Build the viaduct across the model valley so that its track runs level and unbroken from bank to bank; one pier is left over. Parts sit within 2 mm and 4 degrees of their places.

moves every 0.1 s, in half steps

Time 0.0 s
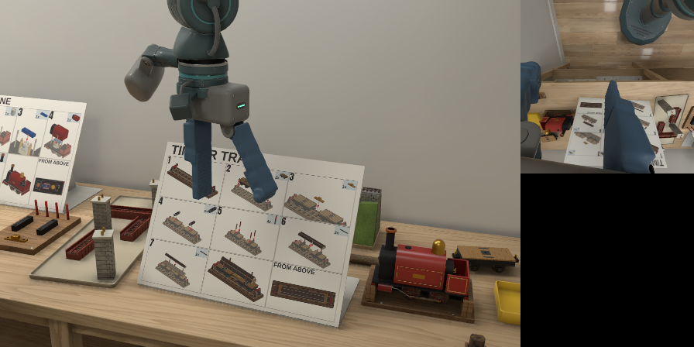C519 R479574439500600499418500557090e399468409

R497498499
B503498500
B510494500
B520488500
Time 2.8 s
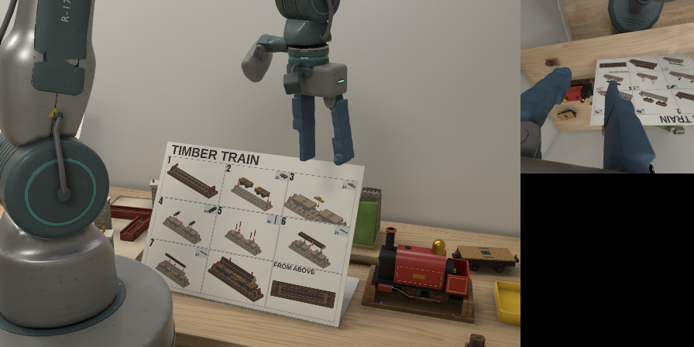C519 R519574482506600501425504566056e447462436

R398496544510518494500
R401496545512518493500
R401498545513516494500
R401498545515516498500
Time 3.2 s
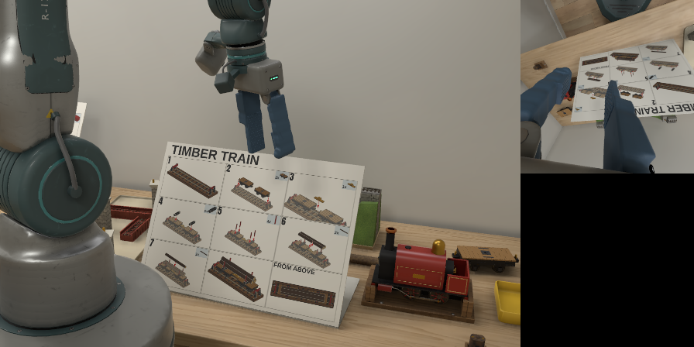C519 R496574493513599508436502577056e435460429

R401498545514516500500
R398496544514516503500
R398498544510516505500
R398498544510516508500
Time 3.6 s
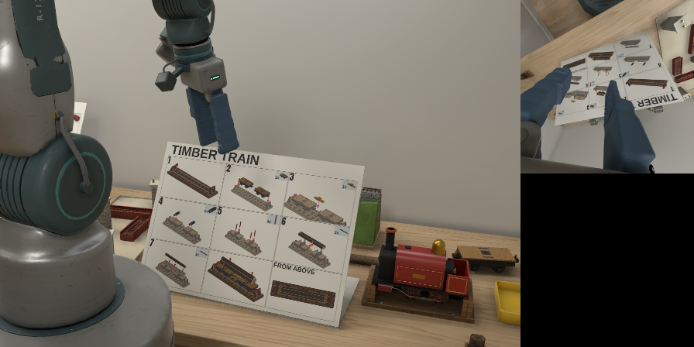C519 R474574503514598514446496584056e430460422

R398498544508516509500
R399498542505516508500
R399498542503516508500
R399498542500516507500
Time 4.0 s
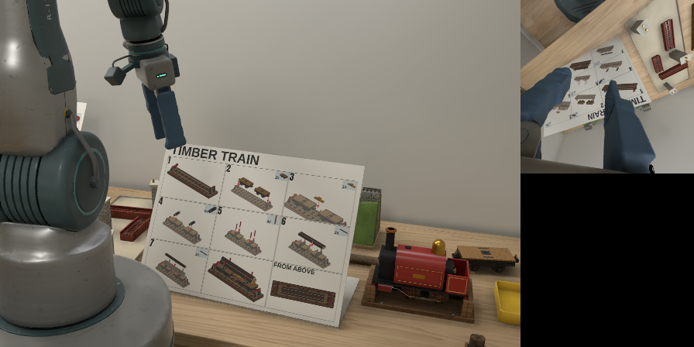C519 R453574512512598515457492590056e430460423

R399500542496516505500
R402506542494516501500
R403520541493518500500
R408534538493518497500
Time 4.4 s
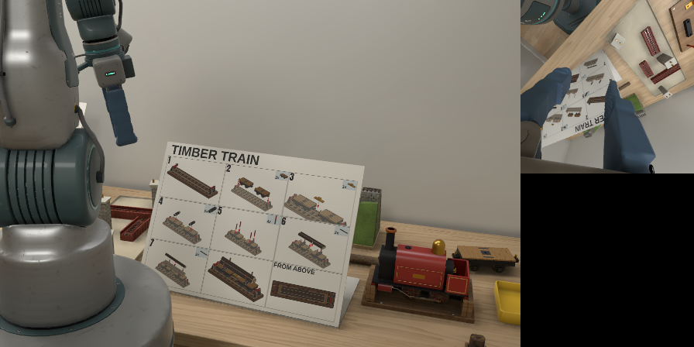C519 R435576520514599509468496595056e430460435

R420554533495518496500
R433572525497518495500
R452588518497518492500
R466596514499516494500
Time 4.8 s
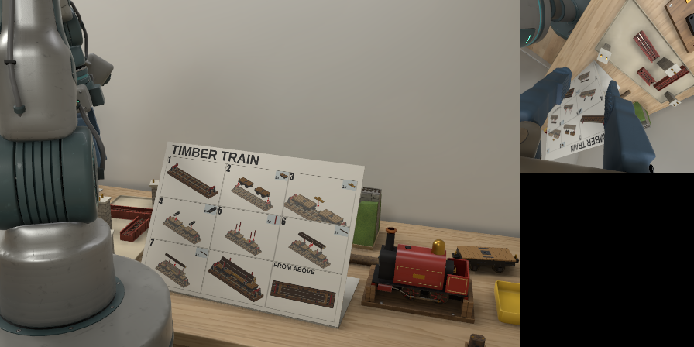C519 R420593527522598503483501599056e423465455

R481600507500514496500
R491598501502512496500
R499586498
R506570499
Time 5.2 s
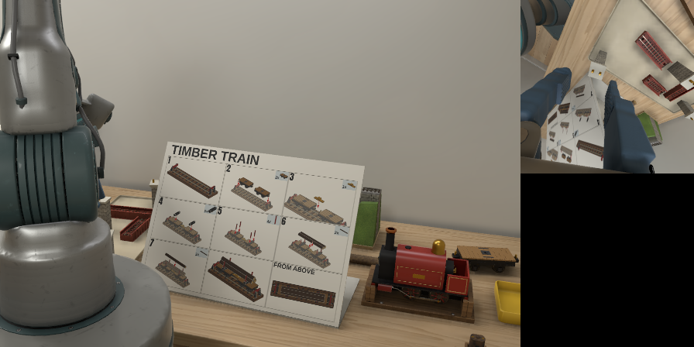C519 R418612528525597502490501599056e417473472

R511550498
R510534496
R505516497
hold
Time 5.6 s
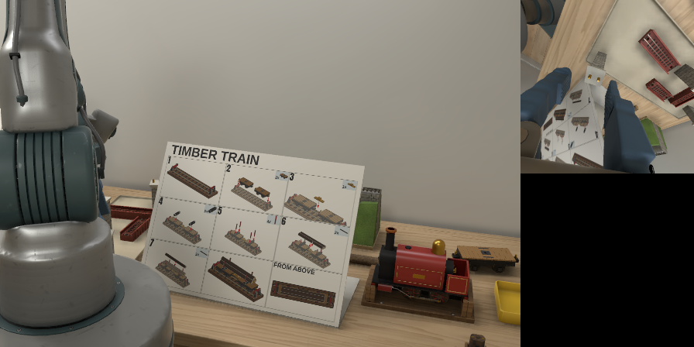C519 R419620528524597502489500599056e416477478

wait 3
R501496497
R501494494
hold
hold
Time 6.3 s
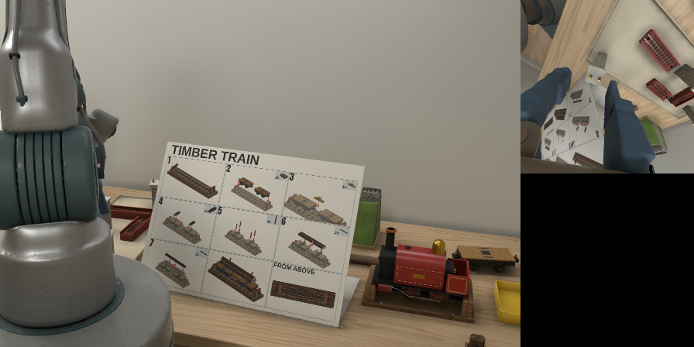C519 R419620528524597502489500599056e416476478

hold
R502516496500504500500
R505536492499508498500
R508546490499508498500
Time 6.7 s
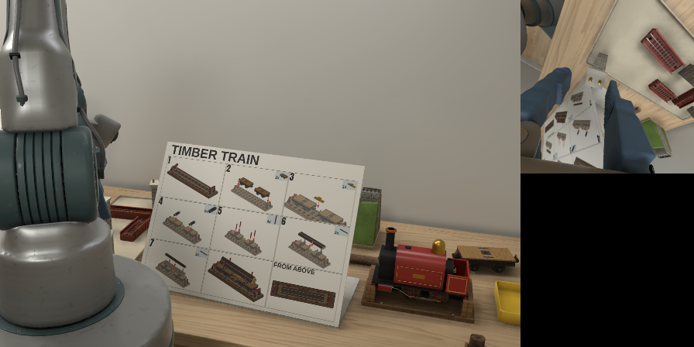C519 R420622527524597501491501600056e415479481

R508546490
R510538489500502500500
R509526492
R506512494
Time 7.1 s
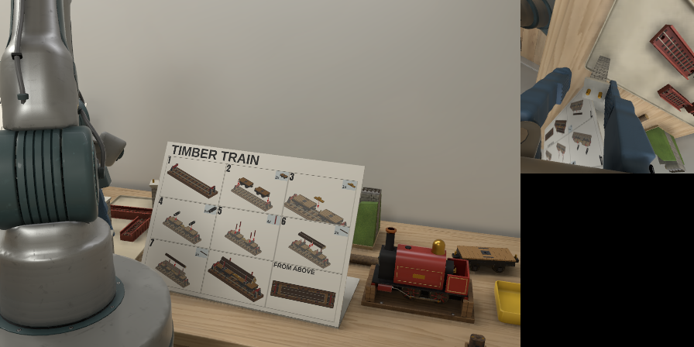C519 R422632526525597500495501600056e414483487

hold
hold
R499496498500500500460
R499498498500500500460
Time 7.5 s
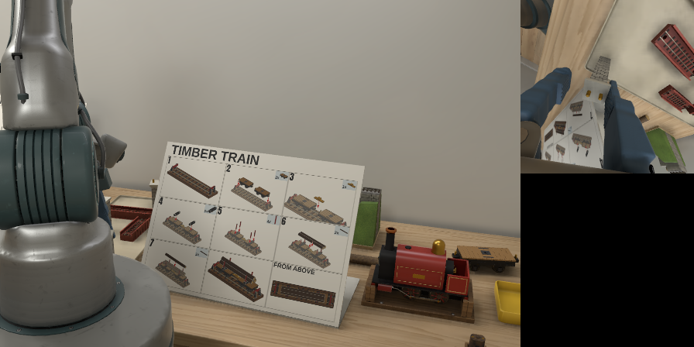C519 R422633526525597500495501600056e414484488

R501498497502500499460
R501498497502500499460
R501498497500500500490
R501498497500500500490
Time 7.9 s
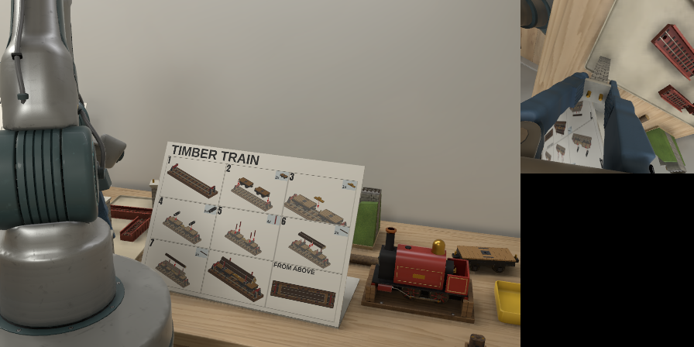C519 R422633526525597500495501600031e414484488

R501498497500500500490
hold
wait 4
R501474497
R502448499
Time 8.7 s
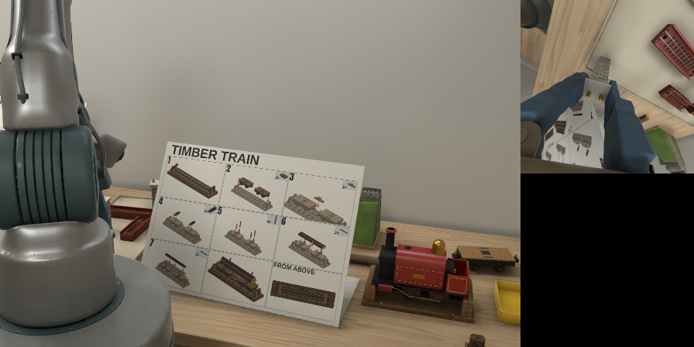C519 R422632526525597500495501600031e415483487

R502422503501496502500
R505408511501490502500
R507402531502484503500
R511408552503478505500
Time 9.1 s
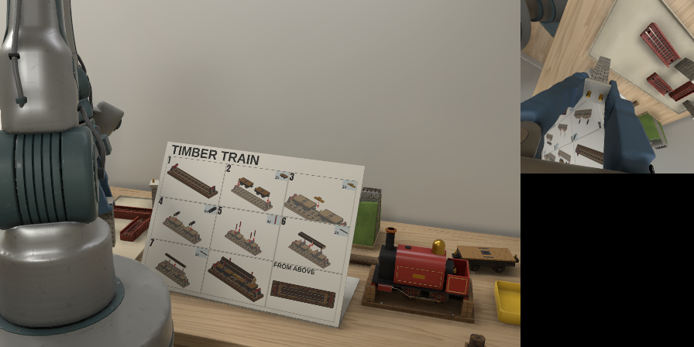C519 R423613529523597503487500599031e419473473

R514432576504476507500
R520456593507476507500
R526478602509476506500
R531490603511474507500
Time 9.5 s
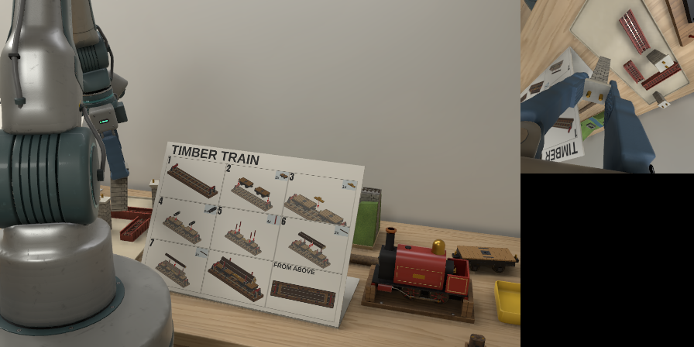C519 R427603549517598510470496595031e424473474

R541496600512474504500
R552496595512476504500
R564496585511476503500
R577496575509476499500
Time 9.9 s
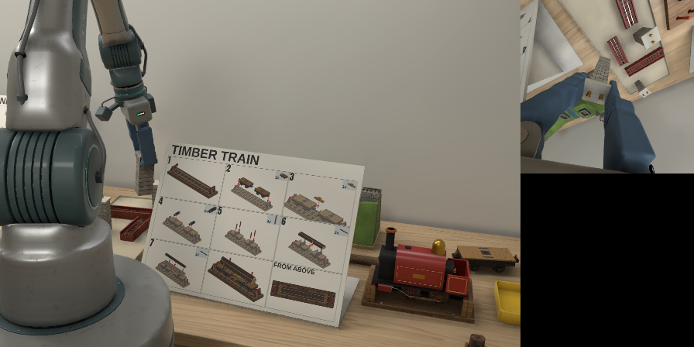C519 R437603569511598519453488587031e430479484

R587496564507476496500
R593496555506476494500
R600496544504478491500
R604496532501478490500
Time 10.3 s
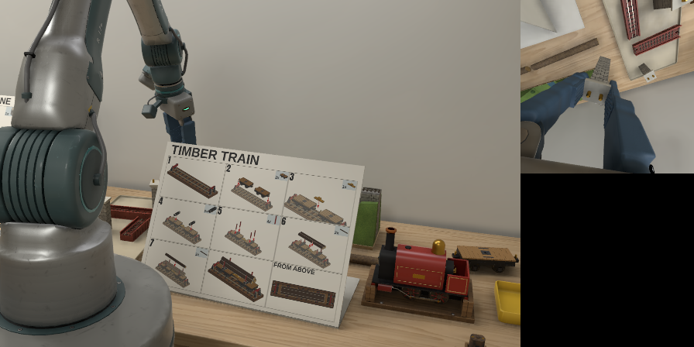C519 R457603582510597524437488577031e439484490

R608498522499478491500
R610498514496478490500
R610496507495478492500
R610496502495478492500
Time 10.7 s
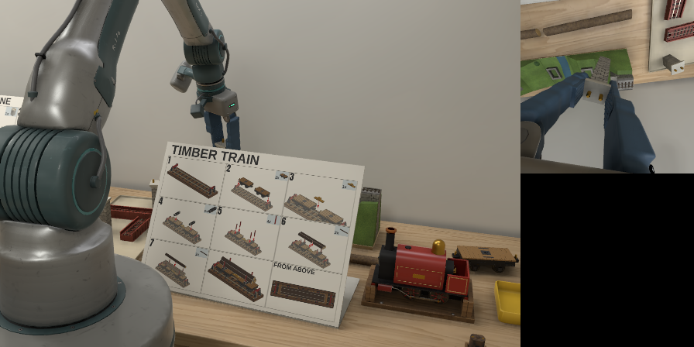C519 R478603586512597523426493567031e450490494

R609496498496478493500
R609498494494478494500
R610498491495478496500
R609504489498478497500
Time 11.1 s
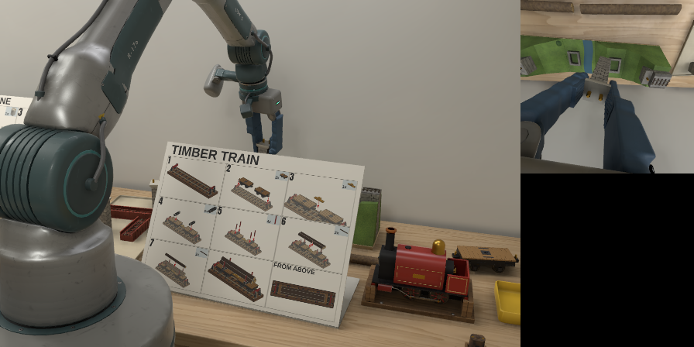C519 R504603586511597521414499552031e462496495

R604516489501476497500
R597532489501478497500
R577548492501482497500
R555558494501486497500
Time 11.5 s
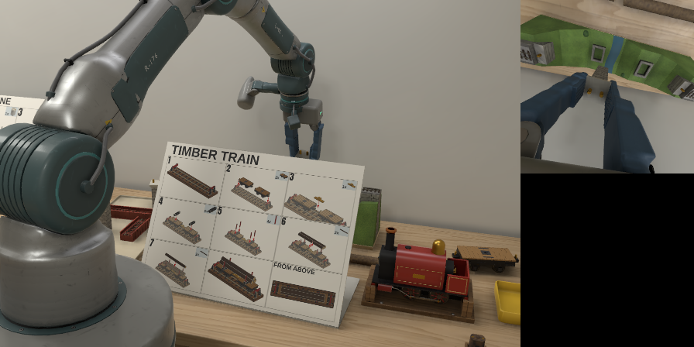C519 R523609584509597522408500538031e474505497

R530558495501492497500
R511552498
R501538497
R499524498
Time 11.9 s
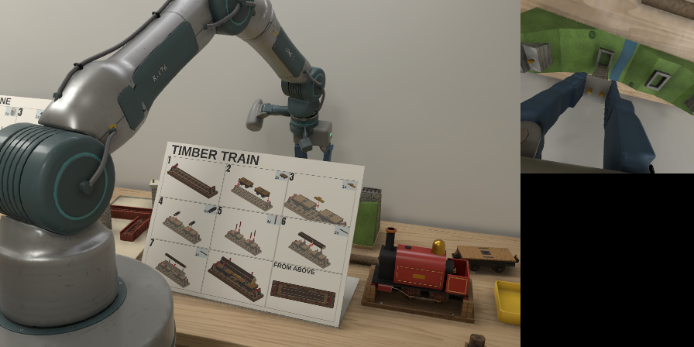C519 R529622584509597522406501534031e478512499

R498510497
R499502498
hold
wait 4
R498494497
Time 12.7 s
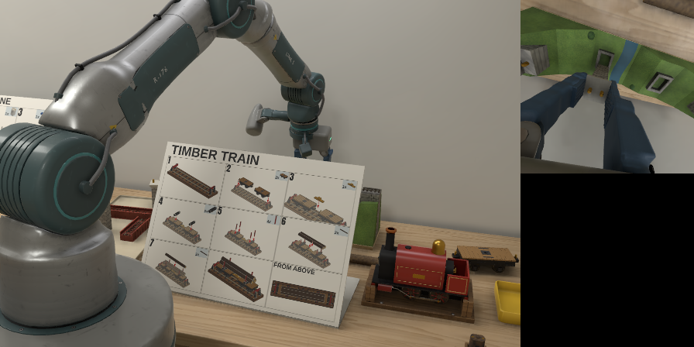C519 R529624584509597523406501534031e478513500

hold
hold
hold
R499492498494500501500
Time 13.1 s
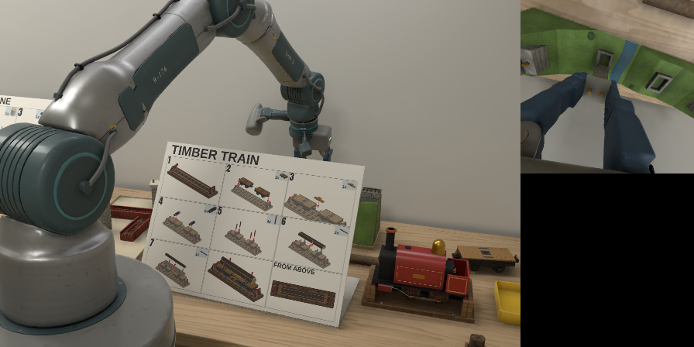C519 R529624584509597523406501534031e478513500

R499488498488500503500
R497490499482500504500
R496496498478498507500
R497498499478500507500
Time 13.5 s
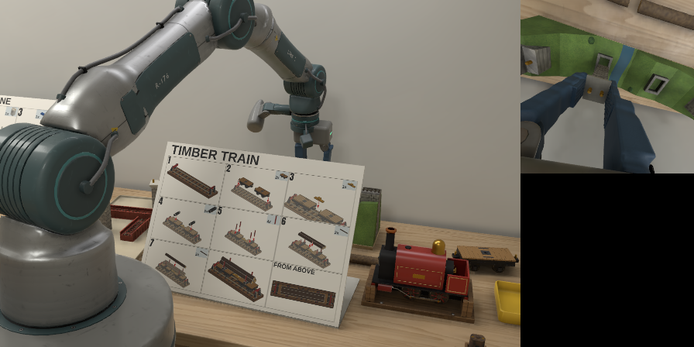C519 R529623584505599510406501533031e479519503

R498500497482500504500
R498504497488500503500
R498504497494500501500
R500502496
